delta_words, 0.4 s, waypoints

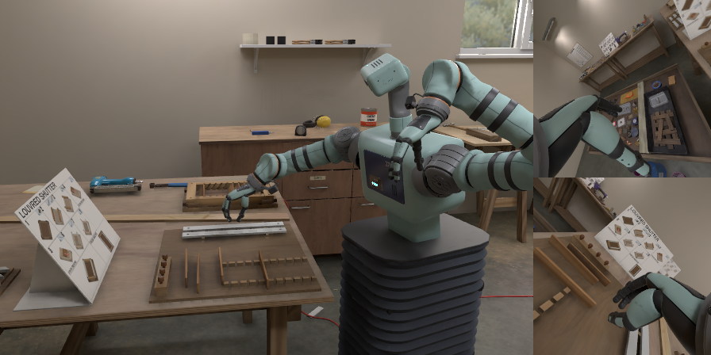R -102 510 1315, -15 99 -2, -98 -15 -12, 14, tips 12 26 105, 20 53 106, 6 53 106. L 284 241 881, 0 100 0, 74 0 67, 81, tips 13 10 103, 18 -89 104, 3 -90 105. Base. Camera 1441, 0 28 96, 100 0 0

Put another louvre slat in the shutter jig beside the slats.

R right 79 down 14 near 117 tipaway 1 ccw 1 tipright 8 close 1t500500500 L right 1 near 1 tipaway 0 B500500500
